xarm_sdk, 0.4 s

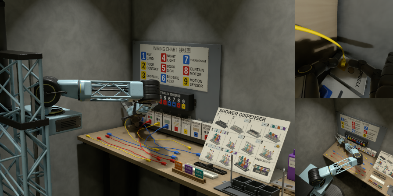R 872 286 73, 48 78 -40, -4 47 88, 26, tips 0 -27 158, 30 125 157, 0 22 160, -30 125 156. Base. Camera -884 -1632 700, 69 70 -18, 71 -70 0
arm.set_servo_cartesian([871.7, 286.2, 73.0, 114.3, 14.8, 155.1])
arm.set_gripper_position(144)
arm.move_thumb(0.0, -27.0, 158.0)
arm.move_index(30.3, 125.2, 156.5)
arm.move_middle(0.0, 22.2, 159.9)
arm.move_ring(-30.3, 124.7, 156.4)
base.move(0.0, 0.0, 0.0)

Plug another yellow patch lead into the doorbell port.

arm.set_servo_cartesian([856.8, 275.5, 77.6, 114.4, 14.9, 155.7])
arm.set_gripper_position(125)
arm.move_thumb(0.0, -23.4, 158.0)
arm.move_index(30.3, 125.0, 156.8)
arm.move_middle(0.0, 22.9, 160.0)
arm.move_ring(-30.3, 124.7, 156.5)
